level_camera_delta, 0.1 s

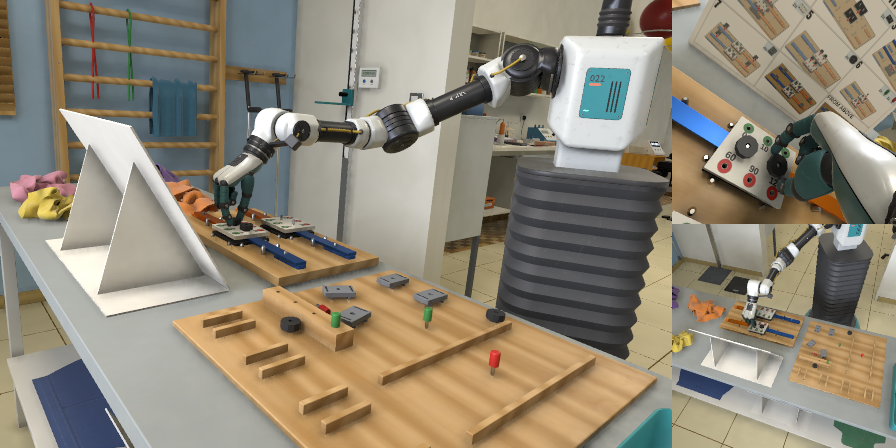R -201 255 1026, 0 100 -1, -77 0 -64, 12, tips 1 28 125, 28 64 126, 7 45 69, -10 42 62, -21 41 56. Base. Camera 315, 2 24 97, 100 -7 0

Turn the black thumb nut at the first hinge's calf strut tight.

R500500500500500500488t502510499i500491498m500500499r500500499l500500500
